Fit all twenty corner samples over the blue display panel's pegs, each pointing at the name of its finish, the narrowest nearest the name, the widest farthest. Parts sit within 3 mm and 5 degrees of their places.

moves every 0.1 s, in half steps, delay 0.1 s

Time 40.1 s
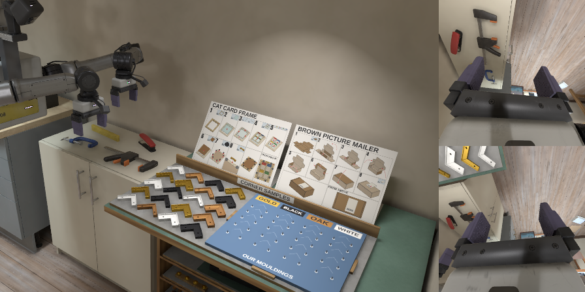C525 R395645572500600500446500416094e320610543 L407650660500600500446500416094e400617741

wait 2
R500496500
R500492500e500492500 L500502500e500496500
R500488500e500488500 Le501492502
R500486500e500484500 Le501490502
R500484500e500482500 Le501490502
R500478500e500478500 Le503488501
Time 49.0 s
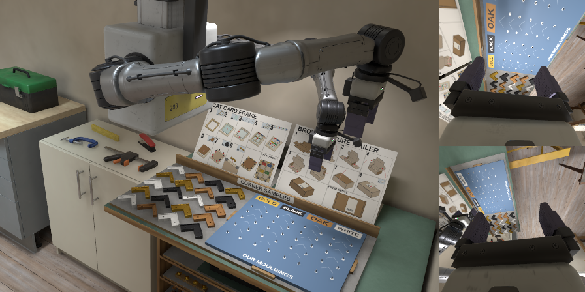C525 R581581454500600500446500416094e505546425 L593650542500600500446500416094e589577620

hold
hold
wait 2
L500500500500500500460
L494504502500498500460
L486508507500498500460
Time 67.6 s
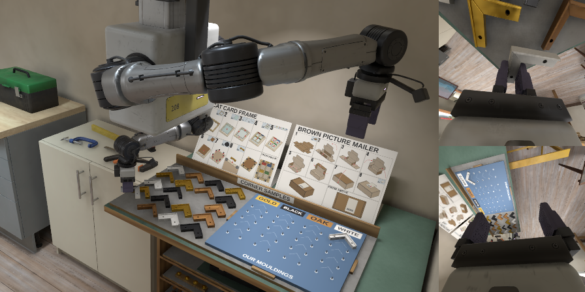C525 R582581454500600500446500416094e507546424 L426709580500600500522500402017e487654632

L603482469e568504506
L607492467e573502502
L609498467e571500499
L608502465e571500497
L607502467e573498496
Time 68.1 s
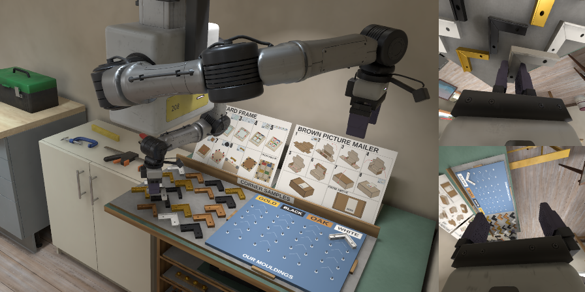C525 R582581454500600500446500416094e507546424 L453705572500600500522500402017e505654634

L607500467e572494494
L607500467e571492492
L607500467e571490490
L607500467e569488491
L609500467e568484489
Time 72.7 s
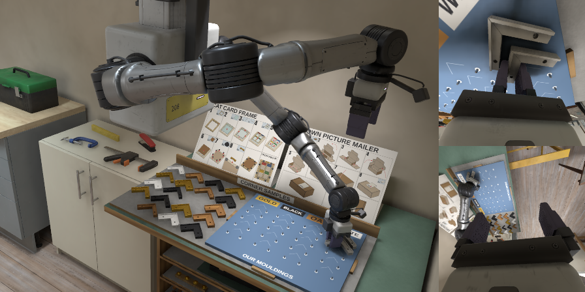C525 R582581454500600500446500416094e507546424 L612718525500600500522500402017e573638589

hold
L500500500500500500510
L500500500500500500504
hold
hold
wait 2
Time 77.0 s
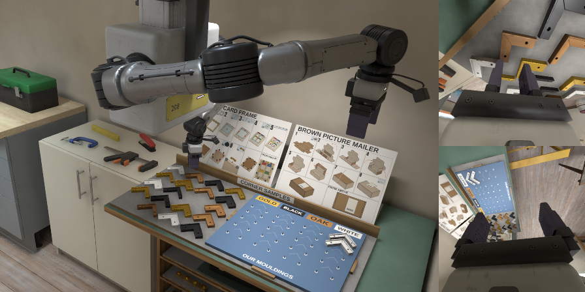C525 R582581453500600500446500416094e507546424 L482705631500600500522500402032e535607666

L418518569
L426526561
L442528547
L462528530500500500500
L482522517
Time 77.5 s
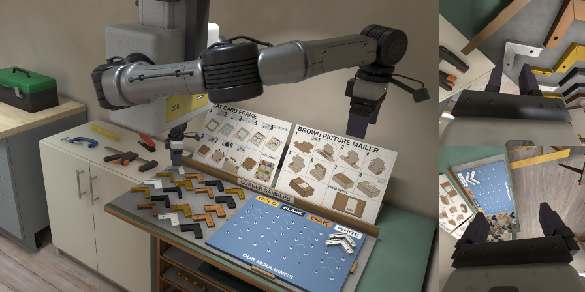C525 R582581454500600500446500416094e507546424 L463711646500600500522500402032e522611668

L494516506
L499508503
hold
hold
hold
L501502496
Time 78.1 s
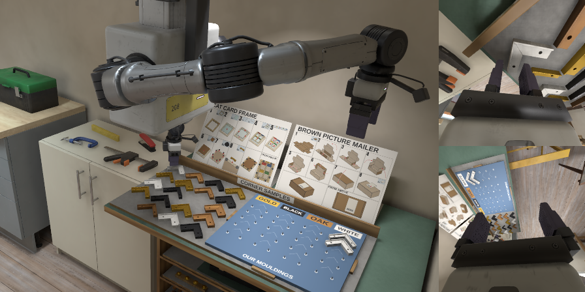C525 R582581454500600500446500416094e507546424 L462714647500600500522500402032e519613668

L499504492
L499510492e500512494
L501518496
L501526497
L499528498
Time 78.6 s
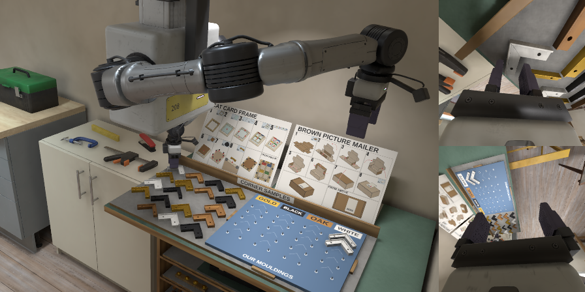C525 R582581454500600500446500416094e507546424 L462717646500600500522500402032e519615667

L500524500
L500516500
L498508501
hold
L500500500
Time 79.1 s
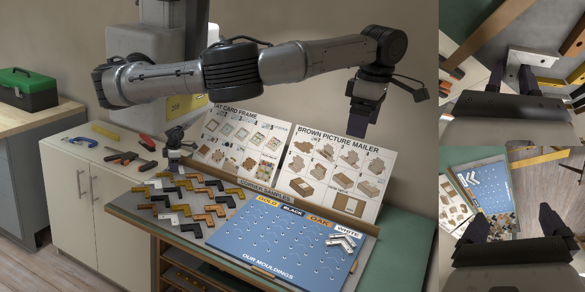C525 R582581453500600500446500416094e507546424 L462721646500600500522500402032e517618665

L500500500500500500468
L500500500
hold
hold
hold
hold
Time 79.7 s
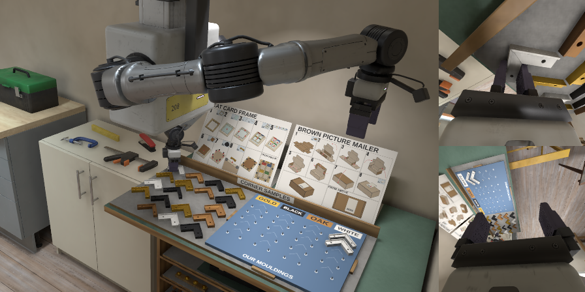C525 R582581453500600500446500416094e507546424 L462721646500600500522500402022e517618665

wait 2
L500482500
L502464499
L506450498
L515448488
L533450467
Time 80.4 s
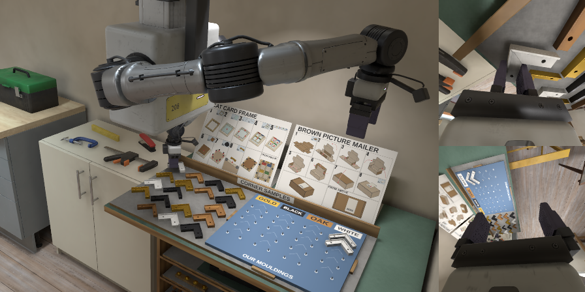C525 R582581454500600500446500416094e507546424 L462715646500600500522500402021e519615667

L555456449
L572470433e553482494
L582482425e551490489
L585494420e544496487
L585498420e537500485
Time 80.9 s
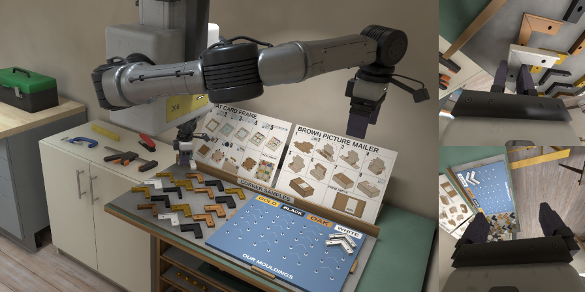C525 R582581454500600500446500416094e507546424 L476705633500600500522500402021e531609667

L585500420
L586500419
L585500422
L586500419
L586500419
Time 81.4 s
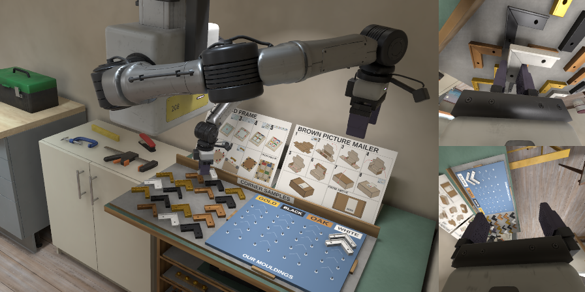C525 R582581454500600500446500416094e507546424 L499705612500600500522500402021e540610663

L586502419
L585500420e531526468
L585500420e533528466
L585500422e530530464
L585502422e527534461
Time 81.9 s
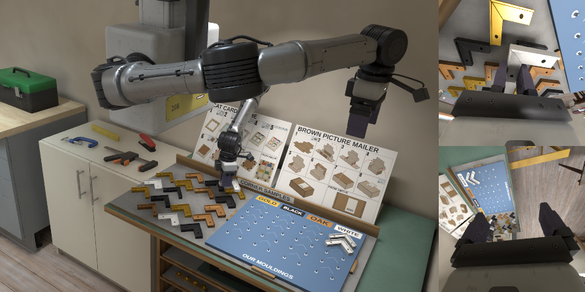C525 R582581454500600500446500416094e507546424 L521705592500600500522500402021e547615656

L585500420e530534458
L586500419
L585500422
L585500422
L585500420
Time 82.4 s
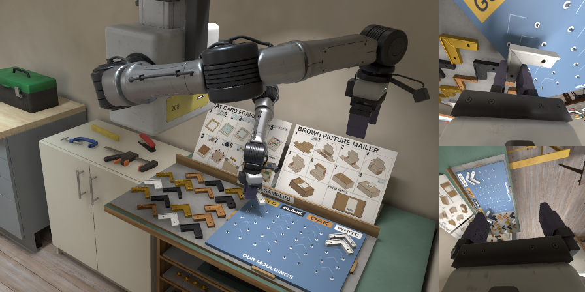C525 R582581454500600500446500416094e507546424 L543705571500600500522500402021e555624645

L586500419
L586500419e534528433
L585498422e535522431
L585498422499500498500
L585500420
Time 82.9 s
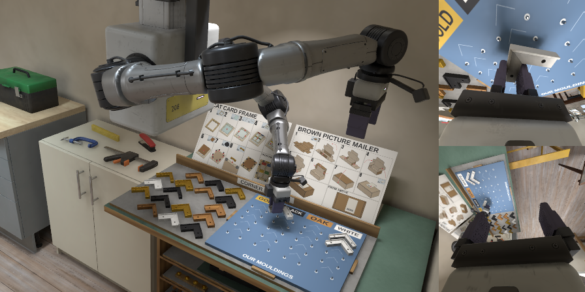C525 R582581454500600500446500416094e507546424 L566705551500600500522500402021e563632628

L585500420
L585500420
L585504422
L585508422e526504409
L580514426
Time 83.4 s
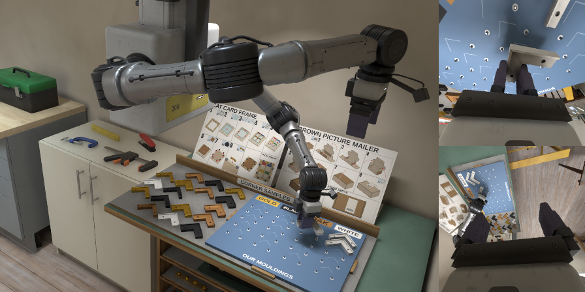C525 R582581454500600500446500416094e507546424 L588706531500600500522500402021e570637607

L573518435
L553524450
L535524467
L519520483
L508512493
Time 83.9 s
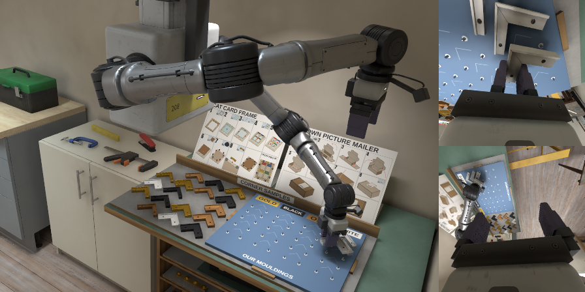C525 R582581453500600500446500416094e507546424 L604710516500600500522500402021e573638587

L502508499
hold
hold
hold
L501506502
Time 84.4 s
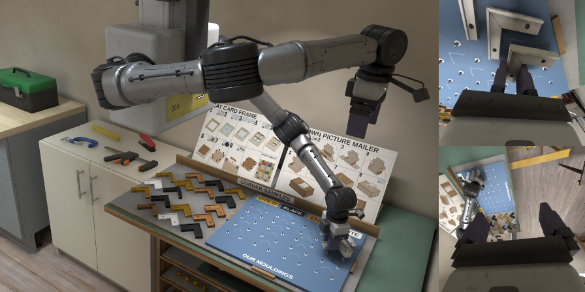C525 R582581454500600500446500416094e507546424 L605712515500600500522500402021e573639585

L498512501
L498516501
L498516501
L500516500
L500514500
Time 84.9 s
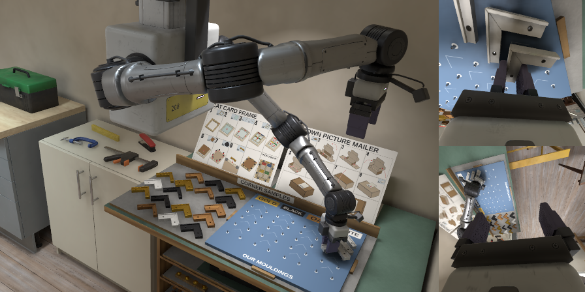C525 R582581454500600500446500416094e507546424 L605716515500600500522500402021e572640584

L499514498
L500512500
L500508500
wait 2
L500502500500500500510
L500502500500500500504
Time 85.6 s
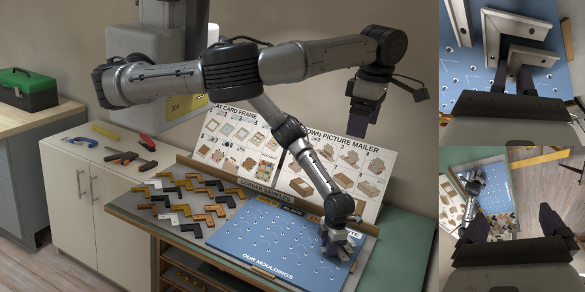C525 R582581454500600500446500416094e507546424 L605718515500600500522500402021e571640582

hold
hold
hold
hold
hold
L500482500
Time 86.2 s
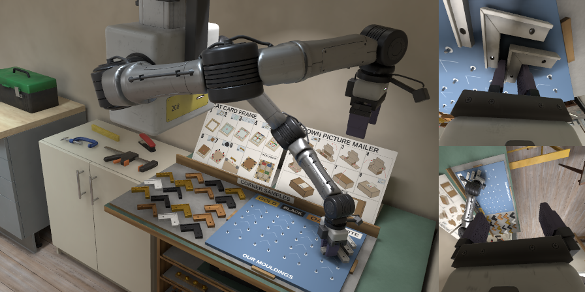C525 R582581453500600500446500416094e507546424 L605719515500600500522500402025e571641582

L500464500
L497452503
L483450506e515484531
L456456513
L429466520500500500511
